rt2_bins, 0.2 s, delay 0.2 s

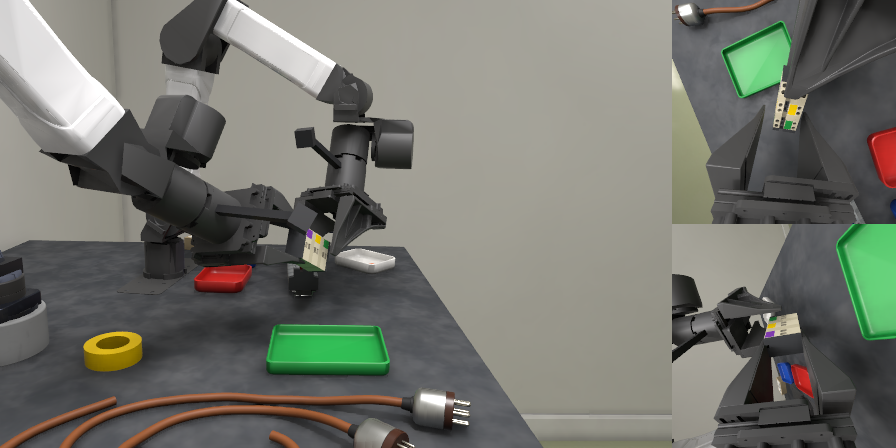R 318 115 111, 44 75 -49, -5 -52 -85, 39. L 337 153 98, -4 -52 -85, -90 40 -20, 46. Camera 426 -495 264, -10 97 -20, 99 11 3

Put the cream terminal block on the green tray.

0 128 128 128 128 128 128 138 128 128 128 128 128 128 188
